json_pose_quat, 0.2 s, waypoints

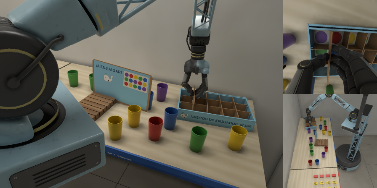R 815 201 94, 5 -8 -100, 67 -74 9, 0, tips 0 -12 175, 30 10 178, 0 10 177, -30 9 178. Base. Camera 47 -386 584, 53 70 -49, 82 -58 5
{"arm": {"position": [0.815, 0.201, 0.094], "rotation": [0.046, 0.933, 0.358, 0.011], "gripper": 0.000, "thumb": [0.000, -0.012, 0.175], "index": [0.030, 0.010, 0.178], "middle": [0.000, 0.010, 0.177], "ring": [-0.030, 0.009, 0.178]}, "base": [0.000, 0.000, 0.000]}

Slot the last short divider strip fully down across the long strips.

{"arm": {"position": [0.816, 0.201, 0.074], "rotation": [0.041, 0.931, 0.362, 0.003], "thumb": [0.000, -0.002, 0.171], "index": [0.030, 0.003, 0.175], "middle": [0.000, 0.005, 0.176], "ring": [-0.030, 0.002, 0.175]}}
